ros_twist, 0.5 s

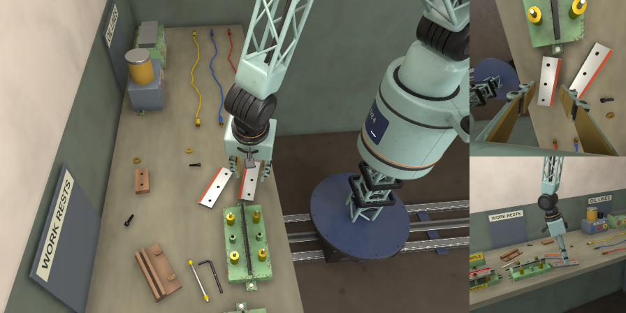R 609 190 56, -6 -20 -98, 96 -29 0, 62. Base. Camera 718 784 849, -7 -64 -77, -100 10 0

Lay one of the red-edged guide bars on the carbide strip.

twist: {linear: {x: -0.001, y: -0.003, z: -0.047}, angular: {x: 0.00, y: 0.00, z: 0.00}}
gripper: {position: 0.062}
cmd_vel: {linear: {x: 0.000, y: 0.000}, angular: {z: 0.000}}
